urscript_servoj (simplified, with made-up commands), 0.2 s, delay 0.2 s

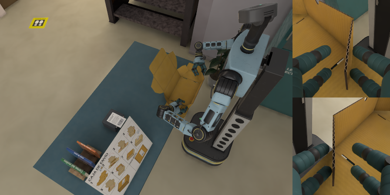R joints -3 38 -20 92 93 -92 -36, 277 -155 837, -40 76 -50, 76 59 28, 30, tips 18 -23 131, 19 22 131, -19 22 131, -19 -22 130. L joints -3 41 -21 92 96 -90 -37, 275 171 837, -40 -77 -50, -77 58 -28, 28, tips 18 23 130, 19 -21 131, -19 -22 131, -19 21 131. Torso joints 777. Base. Camera 108 932 2121, 29 -46 -84, -88 -48 -4
right: servoj([-0.0543, 0.6622, -0.3549, 1.6073, 1.6275, -1.6002, -0.6233])
right: rq_move(188)
right: set_thumb([0.018, -0.023, 0.131])
right: set_index([0.019, 0.022, 0.131])
right: set_middle([-0.019, 0.022, 0.131])
right: set_ring([-0.019, -0.022, 0.130])
left: servoj([-0.0608, 0.7232, -0.3671, 1.6025, 1.6833, -1.5783, -0.6508])
left: rq_move(191)
left: set_thumb([0.018, 0.023, 0.130])
left: set_index([0.019, -0.021, 0.131])
left: set_middle([-0.019, -0.022, 0.131])
left: set_ring([-0.019, 0.021, 0.131])
set_torso([0.777])
set_base([0.000, 0.000, 0.0000])

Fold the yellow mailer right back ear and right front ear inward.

right: servoj([-0.0844, 0.6696, -0.3324, 1.6138, 1.6436, -1.5806, -0.6080])
right: rq_move(184)
right: set_index([0.019, 0.024, 0.131])
right: set_middle([-0.019, 0.023, 0.131])
right: set_ring([-0.019, -0.023, 0.131])
left: servoj([-0.0882, 0.7313, -0.3477, 1.6101, 1.6951, -1.5576, -0.6312])
left: rq_move(185)
left: set_thumb([0.018, 0.023, 0.131])
left: set_index([0.019, -0.024, 0.131])
left: set_middle([-0.019, -0.024, 0.131])
left: set_ring([-0.019, 0.023, 0.131])
